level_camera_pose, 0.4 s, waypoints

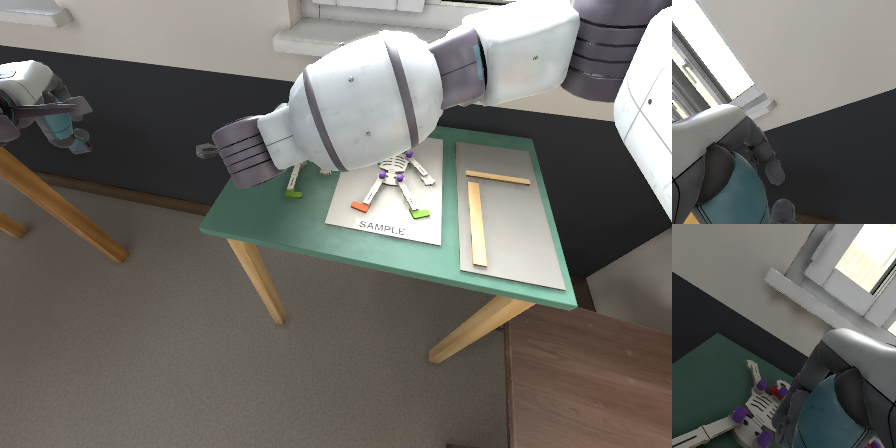R -86 416 511, 11 91 40, 26 -41 87, 0, tips 30 55 100, 26 60 154, 8 54 93. L -452 301 424, -21 91 37, 43 42 -80, 8, tips 25 -38 133, 26 -79 136, 9 -54 93. Base. Camera 471, 0 81 59, 100 0 0
R478604378511591540526459587000t500500500i500500500m500500500 L387575356479591537543542420008t500500500i500500500m500500500 B500500500

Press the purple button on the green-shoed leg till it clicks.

R478606378511591540526459587000t500501500i500499500m500500501 L387575356479591537543542420009
